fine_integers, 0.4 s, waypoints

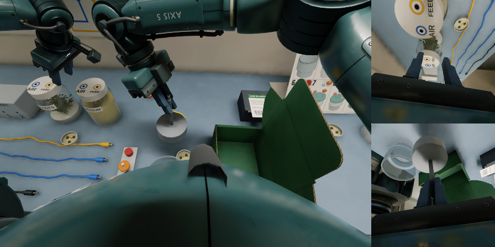R 379 71 1091, -17 -40 -90, 92 -39 0, 9. L 481 408 1082, 9 47 -88, -98 20 0, 40. Base. Head 5 54. Camera 102 6 1413, 58 5 -81, 9 -100 0
37923,7132,109091,23732,15671,-5387,871,48125,40812,108200,-17201,21108,4423,4046,0,0,0,881,9483

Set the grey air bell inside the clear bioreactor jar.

24884,7095,107767,23714,15666,-5364,48,48084,40811,108215,-17202,21104,4419,4046,-15,0,0,875,9472
